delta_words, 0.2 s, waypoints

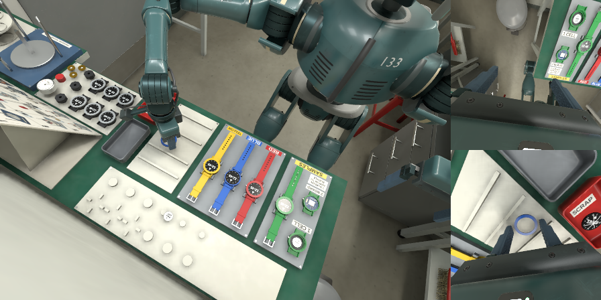R -116 609 356, -1 100 1, -44 -1 90, 55. L 428 443 132, 0 100 0, -86 0 51, 110. Base. Camera 622, 8 88 46, 100 -9 0

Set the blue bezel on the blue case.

R down 5
